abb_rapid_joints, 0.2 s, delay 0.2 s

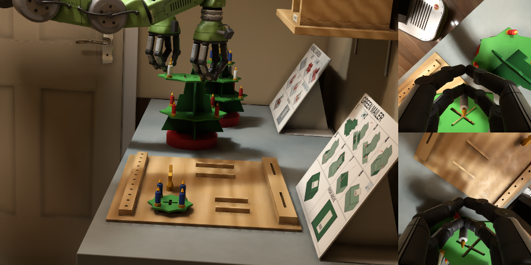R joints -2 15 53 45 117 150 -76, 590 -180 257, 0 -1 -100, -96 -28 0, 0, tips 18 -7 146, 18 6 146, -18 5 146, -18 -9 147. L joints -26 6 62 47 115 154 -12, 512 -12 255, -1 0 -100, 89 45 0, 0, tips 18 7 146, 18 -6 146, -18 -7 147, -18 6 147. Torso joints 826. Base. Camera -78 -1838 578, 35 90 -26, 93 -35 6
T_ROB_R: MoveAbsJ [-2.5,15.1,53.1,45.4,117.2,150.1,-76.1], vmax, fine, tool0;
T_ROB_R: g_MoveTo 0.0;
T_ROB_R: Set_thumb [18.4,-7.2,145.8];
T_ROB_R: Set_index [18.4,5.7,145.9];
T_ROB_R: Set_middle [-18.4,5.2,146.1];
T_ROB_R: Set_ring [-18.4,-8.8,147.5];
T_ROB_L: MoveAbsJ [-26.0,5.7,61.6,47.4,114.9,153.7,-12.2], vmax, fine, tool0;
T_ROB_L: g_MoveTo 0.0;
T_ROB_L: Set_thumb [18.4,7.2,146.0];
T_ROB_L: Set_index [18.4,-5.8,146.1];
T_ROB_L: Set_middle [-18.4,-6.9,147.2];
T_ROB_L: Set_ring [-18.4,6.3,147.0];
Set_torso [826.1];
Set_base [0.0,0.0,0.0];

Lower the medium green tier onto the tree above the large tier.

T_ROB_R: MoveAbsJ [-5.9,21.6,49.9,44.1,112.5,156.5,-78.4], vmax, fine, tool0;
T_ROB_R: Set_thumb [18.4,-4.5,144.2];
T_ROB_R: Set_index [18.4,1.9,144.2];
T_ROB_R: Set_middle [-18.4,1.6,144.8];
T_ROB_R: Set_ring [-18.4,-0.9,144.1];
T_ROB_L: MoveAbsJ [-22.2,4.9,70.4,40.2,114.4,154.8,-16.2], vmax, fine, tool0;
T_ROB_L: Set_thumb [18.4,4.5,144.9];
T_ROB_L: Set_index [18.4,-2.6,144.5];
T_ROB_L: Set_middle [-18.4,0.1,144.2];
T_ROB_L: Set_ring [-18.4,0.3,144.6];
Set_torso [829.7];
